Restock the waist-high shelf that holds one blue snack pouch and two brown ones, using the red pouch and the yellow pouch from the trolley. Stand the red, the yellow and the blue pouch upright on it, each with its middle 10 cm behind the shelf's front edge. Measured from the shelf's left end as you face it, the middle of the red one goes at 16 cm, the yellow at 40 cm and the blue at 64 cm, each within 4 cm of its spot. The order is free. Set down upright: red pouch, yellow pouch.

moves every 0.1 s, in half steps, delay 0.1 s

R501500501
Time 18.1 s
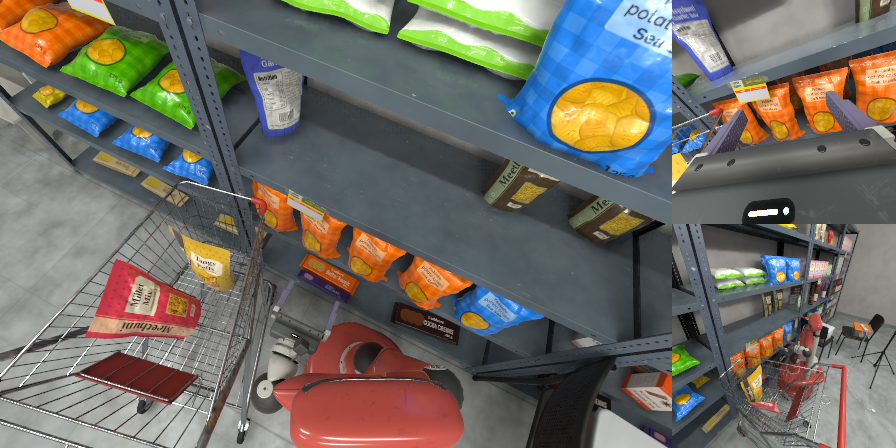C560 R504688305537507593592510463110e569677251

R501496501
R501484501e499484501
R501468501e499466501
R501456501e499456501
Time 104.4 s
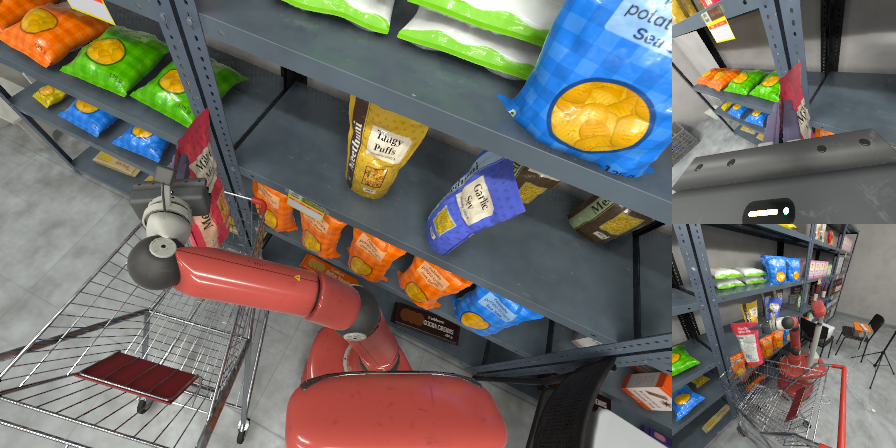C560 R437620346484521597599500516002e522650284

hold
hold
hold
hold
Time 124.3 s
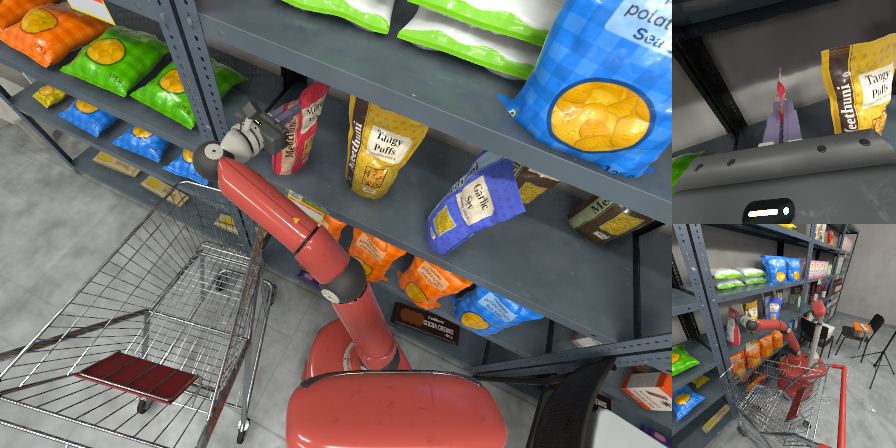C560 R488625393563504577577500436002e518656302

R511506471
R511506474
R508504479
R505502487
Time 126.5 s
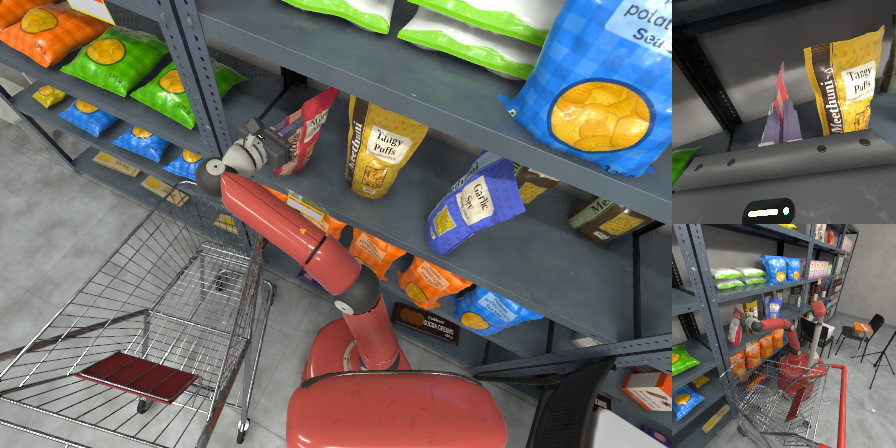C560 R490627385564504577577500436002e524652296

hold
hold
hold
hold
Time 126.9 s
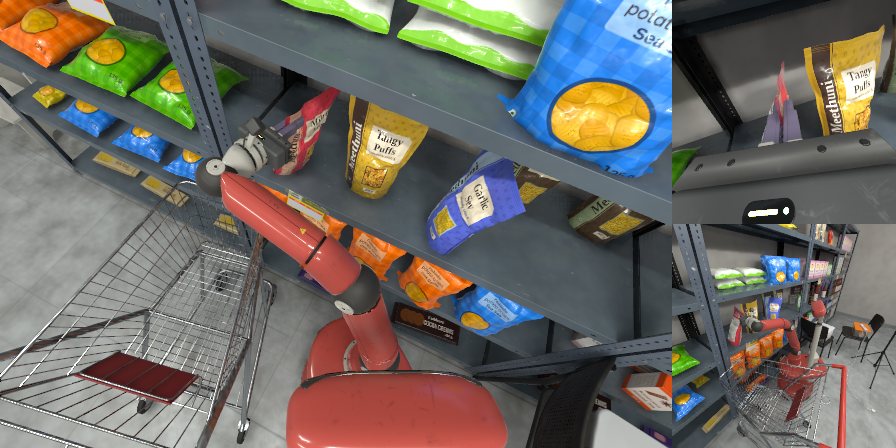C560 R490627385564504577577500436002e524652296

hold
hold
R499498501
R494498505
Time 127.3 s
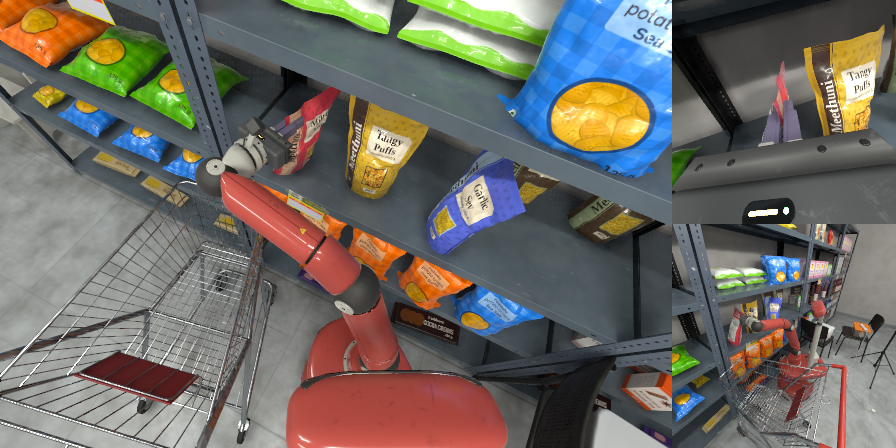C560 R490627385564504577577500436002e524652296

R487496512
R482496516
R479496519
R481494517500500500504
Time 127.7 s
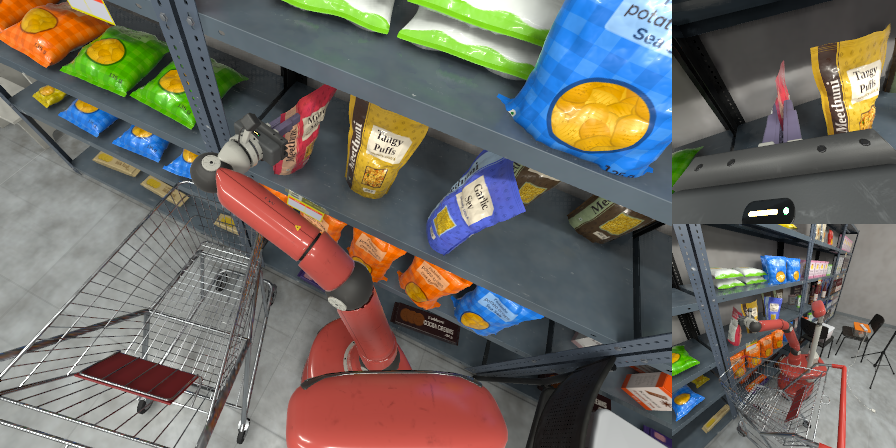C560 R487627388564504577577500436002e520655299

R481494517
R482496516503498500519
R485498513
R490498509500500500521
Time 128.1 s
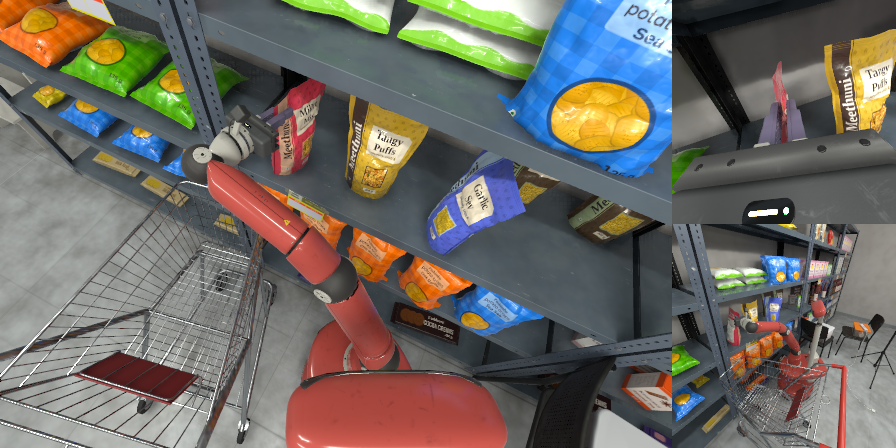C560 R482626392563504577577500437016e513659304

R493498507
R495498507500500500517
R497498506
R496500504500500500509
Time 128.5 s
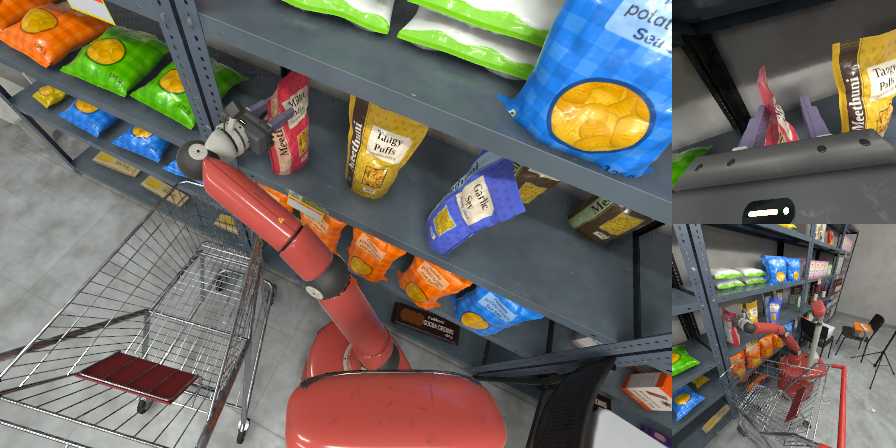C560 R480626394563504577577500437051e509662306

R497498503
hold
R503498500
hold
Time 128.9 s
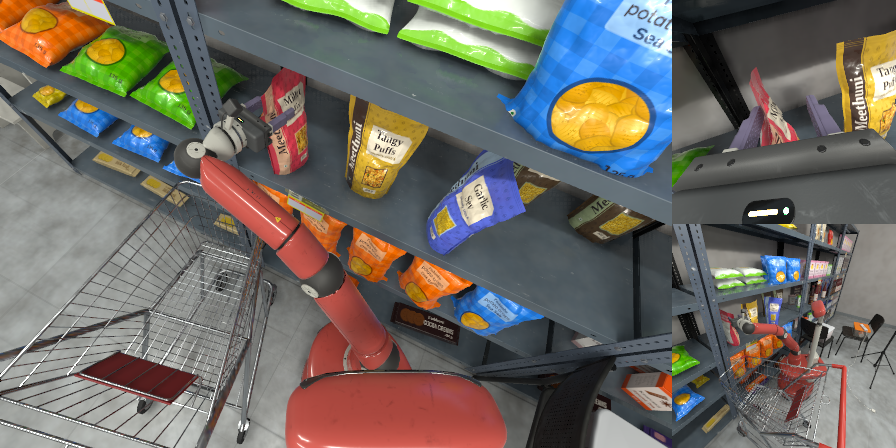C560 R479626395563504577577500437060e507664307

hold
hold
hold
hold
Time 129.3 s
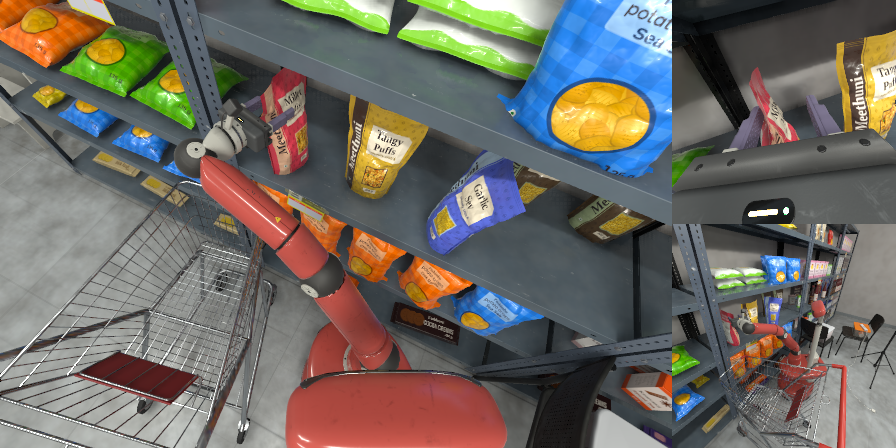C560 R479626395563504577577500437060e507664307

R504500499
hold
hold
R503500497
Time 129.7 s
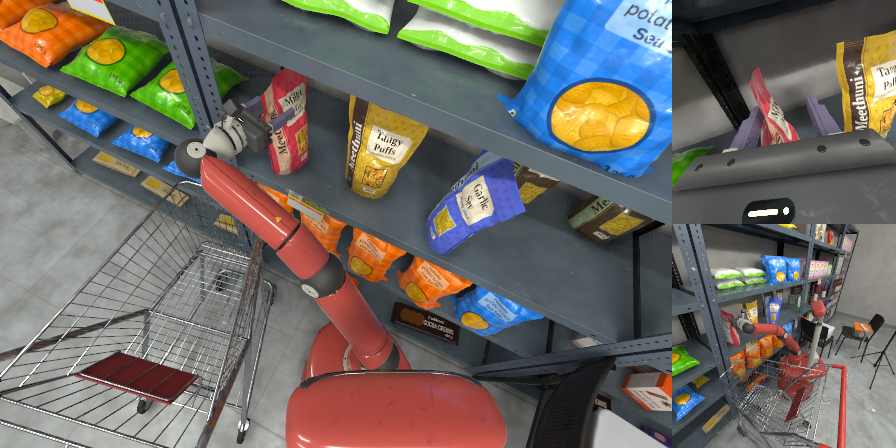C560 R479626395563504577577500437060e507664307

hold
R503498497500500500506
hold
R503500500
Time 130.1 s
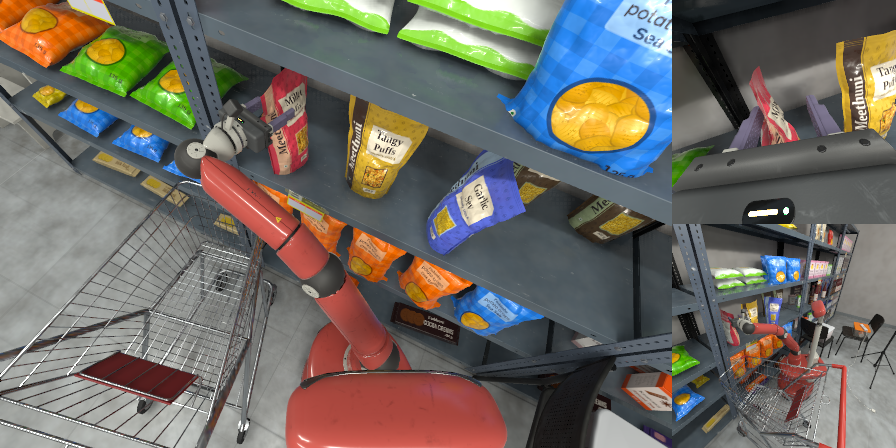C560 R479626395563504577577500437065e507664307

hold
R503500500500500500506
hold
hold
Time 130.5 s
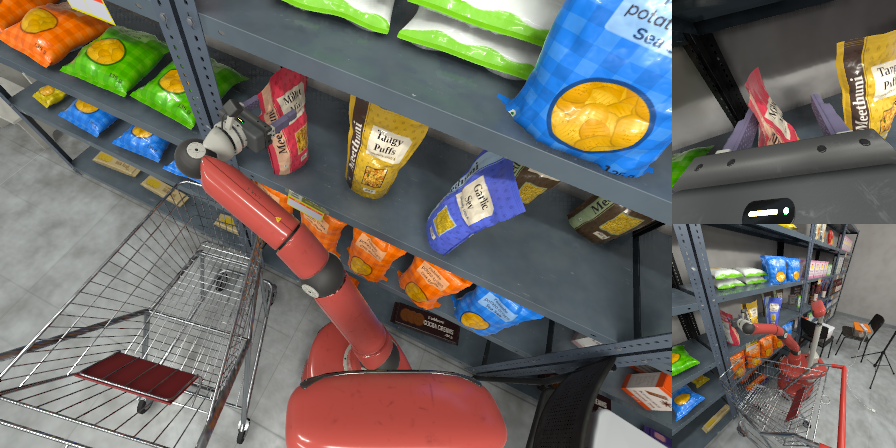C560 R479626395563504577577500437073e507664307

hold
R503498497501500501505
hold
R504498499500500500500
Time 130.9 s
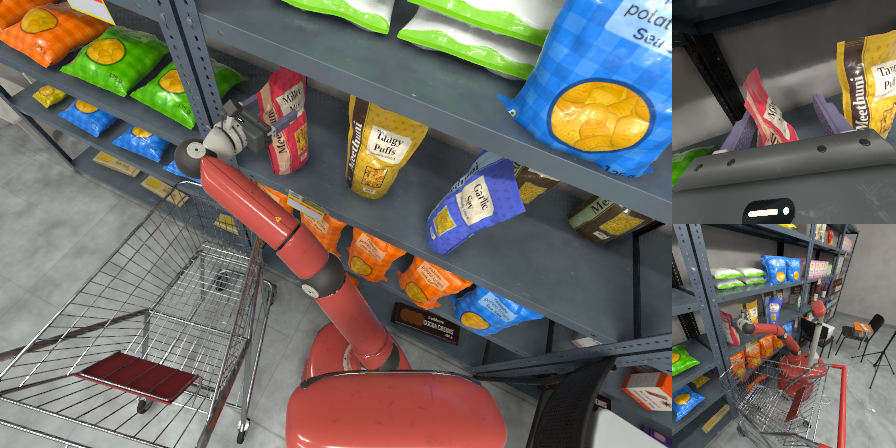C560 R479626395563503577577500437078e507664307

hold
R504498499500500500507
R501498499
hold
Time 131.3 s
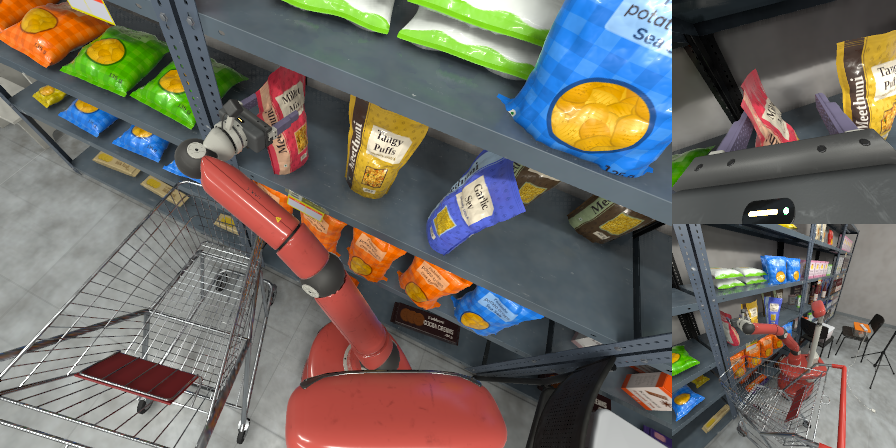C560 R479626395563503577577500437085e507664307

hold
R504500499500500500505
hold
hold
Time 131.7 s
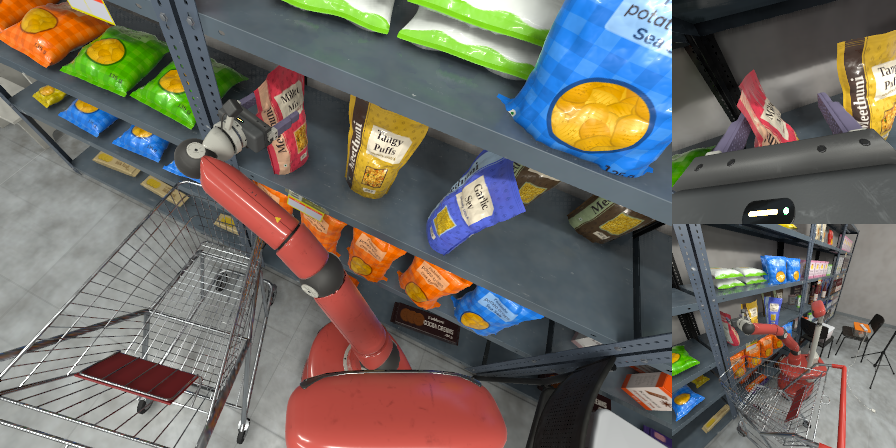C560 R479626395563503577577500437090e507664307

hold
hold
hold
hold
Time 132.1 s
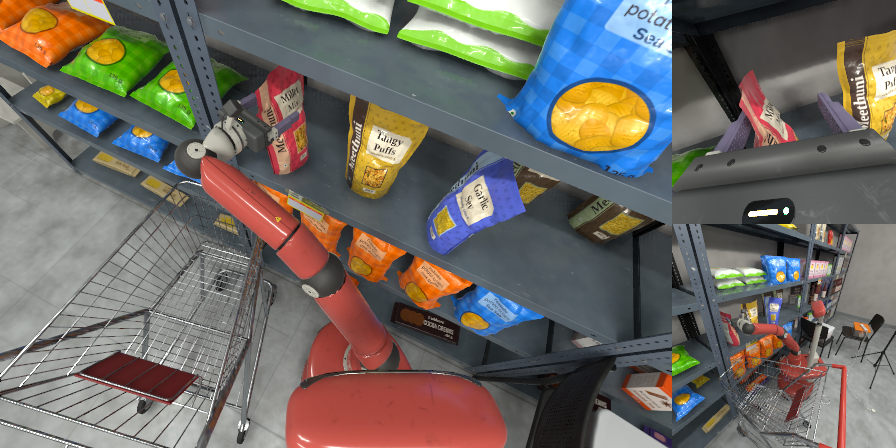C560 R479626395563503577577500437090e507664307

hold
hold
hold
hold
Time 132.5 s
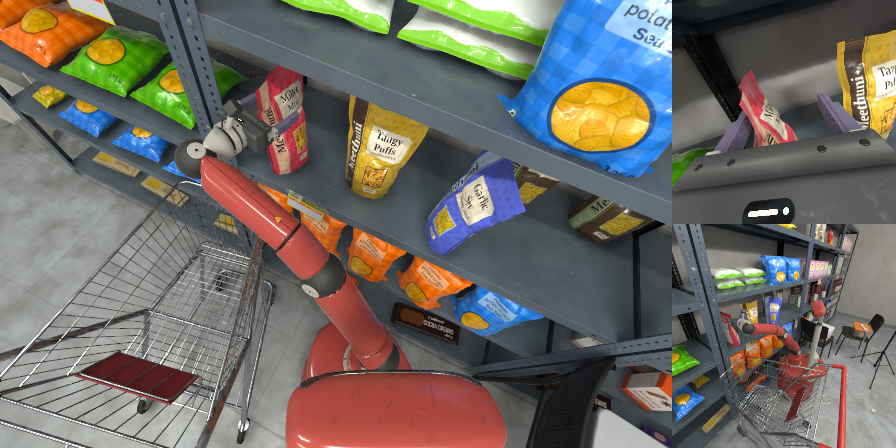C560 R479626395563503577577500437090e507664307

hold
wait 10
R503498500499500501492
hold
R503498503500500500475
